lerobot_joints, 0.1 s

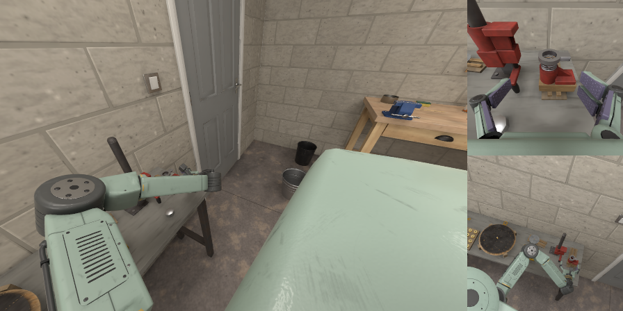R joints 0 104 114 110 141 100 -125, 744 -314 92, 90 16 -42, 17 -98 0, 114. Torso joints 604. Base. Camera 209 -70 610, 49 -65 -58, -80 -61 0
{"j1.pos": 0.1, "j2.pos": 103.5, "j3.pos": 113.7, "j4.pos": 110.0, "j5.pos": 140.6, "j6.pos": 99.8, "j7.pos": -125.2, "grip.pos": 95, "t1.pos": 604.2, "forward.pos": 0.0, "left.pos": 0.0, "turn_left.pos": 0.0}

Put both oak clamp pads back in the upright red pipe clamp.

{"j1.pos": 8.2, "j2.pos": 103.3, "j3.pos": 121.0, "j4.pos": 105.4, "j5.pos": 140.8, "j6.pos": 100.1, "j7.pos": -131.3, "grip.pos": 95, "t1.pos": 602.8, "forward.pos": 0.0, "left.pos": 0.0, "turn_left.pos": 0.0}
